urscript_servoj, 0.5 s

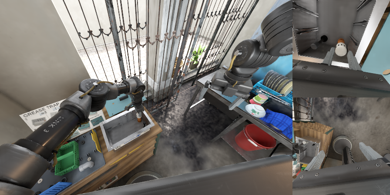R joints 145 54 -126 139 -75 28 -156, 359 -352 461, 0 0 -100, -58 -81 0, 110. L joints 80 -13 -115 47 -66 8 85, 569 -17 137, 0 0 -100, 93 36 0, 41. Torso joints 924. Base. Camera 128 -13 798, 66 -10 -74, -15 -99 0
servoj([2.5315, 0.9435, -2.2044, 2.4185, -1.3060, 0.4875, -2.7251]) # right
rq_move(0) # right
servoj([1.3907, -0.2204, -2.0115, 0.8199, -1.1532, 0.1321, 1.4761]) # left
rq_move(160) # left
set_torso([0.924])
set_base([0.000, 0.000, 0.0000])

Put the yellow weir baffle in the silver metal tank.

servoj([2.5337, 0.9457, -2.2049, 2.4181, -1.3080, 0.4885, -2.7279]) # right
servoj([1.5111, 0.1037, -1.9975, 1.4159, -1.1372, 0.0064, 1.2486]) # left
rq_move(215) # left
set_base([0.000, 0.000, 0.0002])
